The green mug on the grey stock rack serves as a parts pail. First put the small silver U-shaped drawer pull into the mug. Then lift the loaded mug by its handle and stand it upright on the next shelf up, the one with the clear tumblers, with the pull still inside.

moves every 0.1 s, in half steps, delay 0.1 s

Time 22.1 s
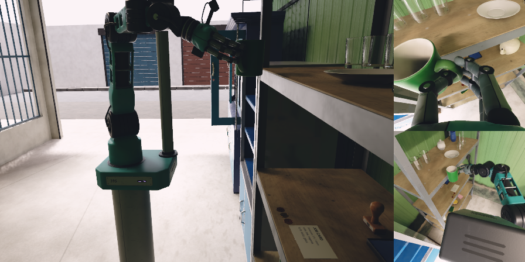C516 R529496435585544470463508407004t500491621i519500621m500510622r481506623

R577466504
R588484506
R595502505
R592510507
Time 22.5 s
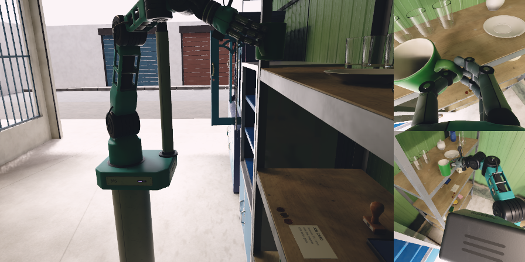C516 R545488436585544470463508407004t500491621i519500621m500510622r481506623

R591514504
R584514505
R575514504
R560510505
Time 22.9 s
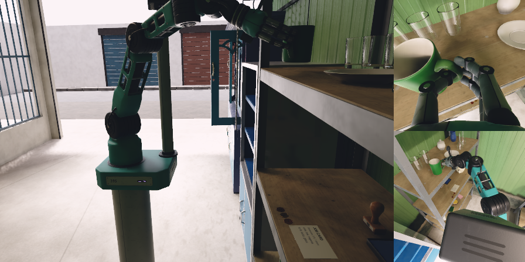C516 R563491437585544470463508408004t500491621i519500621m500510622r481506623

R540506503
R524502500
R510500500
hold
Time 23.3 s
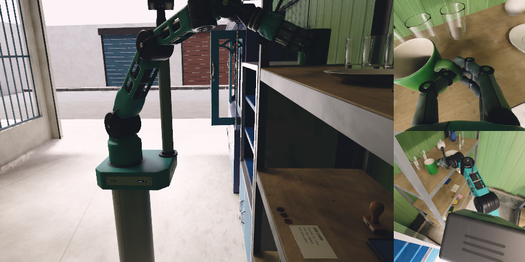C516 R573492438585544470463508408004t500491621i519500621m500510622r481506623

hold
hold
hold
R498502500
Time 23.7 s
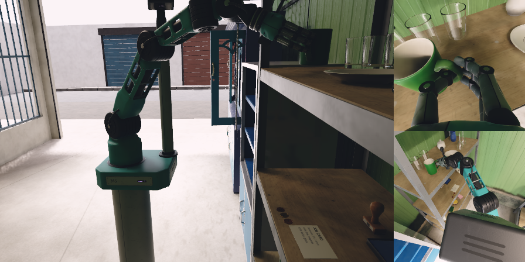C516 R573492438585543470463508408004t500491621i519500621m500510622r481506623

R498506500
R500510500500500500500
R500510500
R500508500
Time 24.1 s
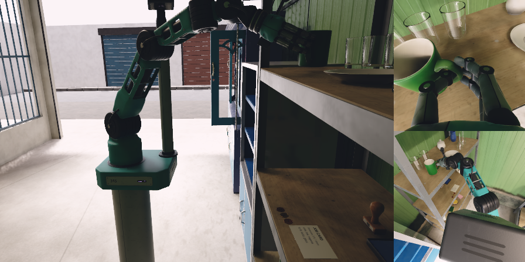C516 R573494438585544470463508407004t500491621i519500621m500510622r481506623

R498508500
R500510502
R500508502
R500508500
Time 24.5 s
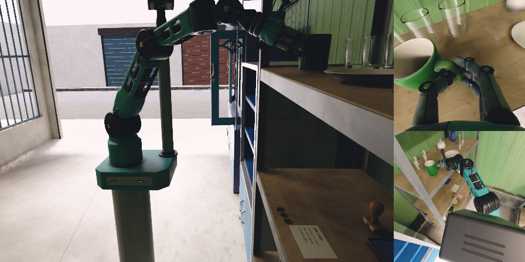C516 R573496438585544469463507407004t500491621i519500621m500510622r481506623

R498508500
R500510500
R500498500
hold
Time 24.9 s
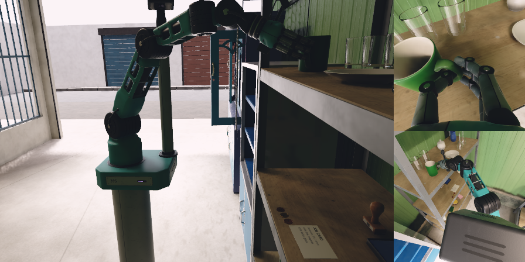C516 R573497438585543469463507407004t500491621i519500622m500510622r481506623

hold
hold
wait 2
R500500502
hold
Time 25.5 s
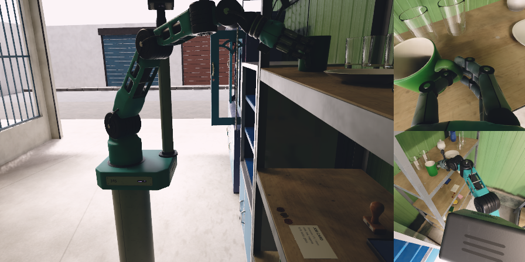C516 R573497438585544470463507407004t500491621i519500622m500510623r481506623

R500504500500500500500t500516491i500495497m500489495r500490495
Rt500506498i500498500m500496499r500496499
Rt500499500i500501500m500501500r500501500
R500502498
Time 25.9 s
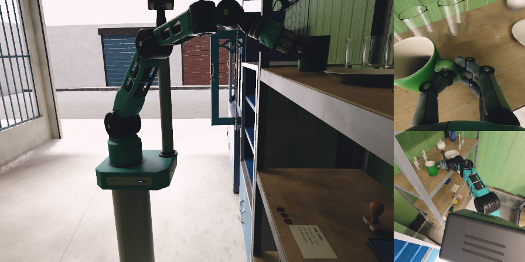C516 R573497438585543469463507407005t500491621i519501622m500511623r481506623

Rt500499500m500501500r500501500
Ri500501500r500501500
R498500500t500498500i500503500m500503500r500503500
R492500501t500493500i500511500m500507500r500508500
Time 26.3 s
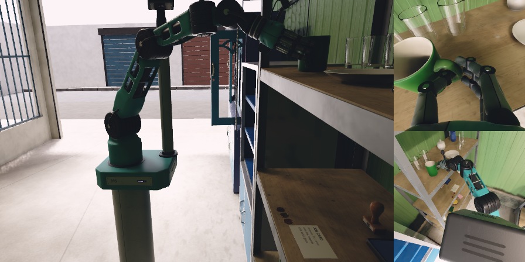C516 R573497437585544469463507407009t500489621i519502622m500512623r481508623

R483498503t500497500i500507501m500501500r500502500
R468494510t500495499i500508501m500503500r500504500
R452490520t500494500i500509501m500505500r500506500
R430484526t500491500i500512500m500509500r500509500
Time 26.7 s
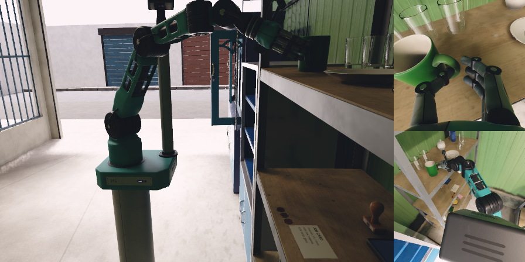C516 R570497438585544469463507407016t500484621i519510623m500515623r481512623

R415480531t500489500i500513500m500511500r500512500
R404476533t500491500i500511500m500510500r500510500
R411478532m500505500
R429482523t500497500
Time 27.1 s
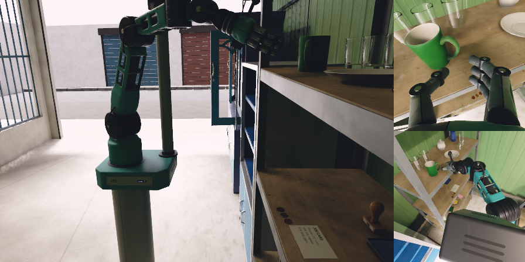C516 R551493445585543469463507407038t500474622i519524623m500527623r481524623

R454490516m500499500
R478494508
hold
hold
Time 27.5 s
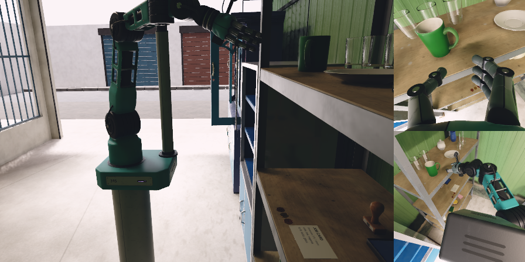C516 R542491448585543469463507407040t500472622i519526623m500527623r481526623

hold
hold
hold
hold
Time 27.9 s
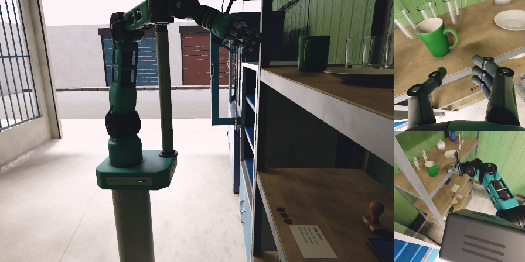C516 R542491448585544469463507407040t500472622i519526623m500527623r481526623

hold
hold
hold
hold
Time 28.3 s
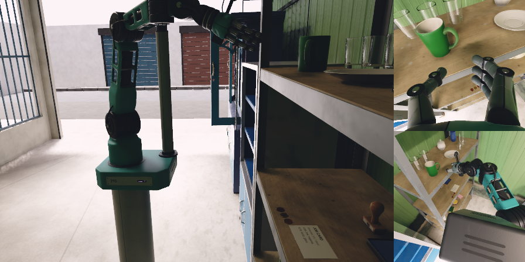C516 R542491448585544470463507407040t500472622i519526623m500527623r481526623

done
